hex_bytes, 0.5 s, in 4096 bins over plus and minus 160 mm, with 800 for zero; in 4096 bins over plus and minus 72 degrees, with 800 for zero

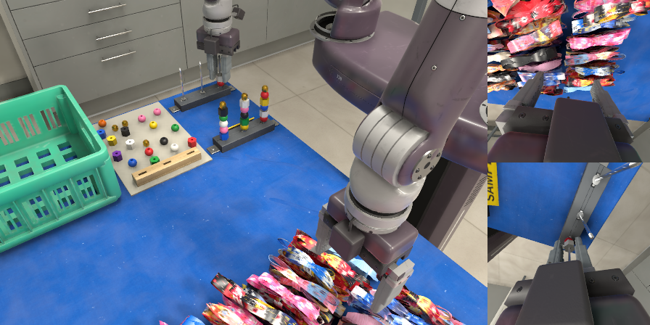R -62 511 884, 0 100 0, -92 0 39, 26. L 146 459 280, 0 100 0, -56 0 83, 94. Base. Camera 566, 0 68 73, 100 0 0

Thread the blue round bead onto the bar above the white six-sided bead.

83B7F368A8047FF85CB92800800800800800800000800800800
